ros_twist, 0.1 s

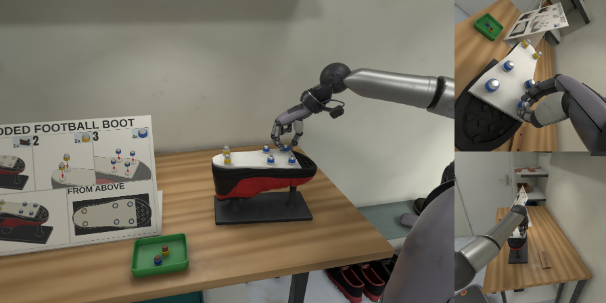R 462 -261 183, -1 0 -100, 80 60 -1, 10, tips 12 28 104, 20 51 105, 5 51 105, -9 36 48. Base. Camera 101 303 510, 64 -61 -47, -70 -72 0

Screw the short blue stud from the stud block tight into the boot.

twist: {linear: {x: -0.001, y: 0.004, z: 0.000}, angular: {x: 0.05, y: 0.06, z: -1.96}}
gripper: {position: 0.000}
thumb: {thumb_x: 0.000, thumb_y: 0.000, thumb_z: 0.000}
index: {index_x: 0.000, index_y: 0.000, index_z: 0.000}
middle: {middle_x: 0.000, middle_y: 0.000, middle_z: 0.000}
ring: {ring_x: 0.000, ring_y: 0.000, ring_z: 0.000}
cmd_vel: {linear: {x: 0.000, y: 0.000}, angular: {z: 0.00}}
